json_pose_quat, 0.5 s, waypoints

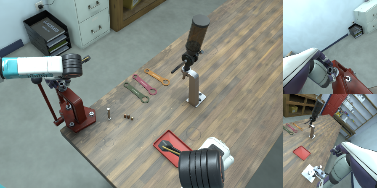R 520 -233 437, 0 0 -100, 100 0 0, 93, tips 15 -10 122, 21 103 119, 4 105 123, -13 105 119, -28 101 98. L 504 402 205, 0 0 -100, 19 -98 0, 24, tips 14 -28 121, 21 -67 123, 3 -66 123, -12 -61 120, -28 -64 108. Camera 205 -257 1085, 46 36 -81, 68 -73 6
{"right": {"position": [0.520, -0.233, 0.437], "rotation": [0.001, -0.707, -0.707, 0.000], "gripper": 0.093, "thumb": [0.015, -0.010, 0.122], "index": [0.021, 0.103, 0.119], "middle": [0.004, 0.105, 0.123], "ring": [-0.013, 0.105, 0.119], "little": [-0.028, 0.101, 0.098]}, "left": {"position": [0.504, 0.402, 0.205], "rotation": [0.000, 0.995, 0.097, 0.002], "gripper": 0.024, "thumb": [0.014, -0.028, 0.121], "index": [0.021, -0.067, 0.123], "middle": [0.003, -0.066, 0.123], "ring": [-0.012, -0.061, 0.120], "little": [-0.028, -0.064, 0.108]}}

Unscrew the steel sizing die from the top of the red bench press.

{"right": {"rotation": [0.000, -0.707, -0.707, 0.000]}, "left": {"position": [0.502, 0.399, 0.205], "rotation": [0.001, 0.904, -0.428, 0.000], "gripper": 0.032, "thumb": [0.015, -0.024, 0.122], "index": [0.021, -0.071, 0.123], "middle": [0.004, -0.071, 0.123], "ring": [-0.013, -0.071, 0.120], "little": [-0.028, -0.073, 0.108]}}
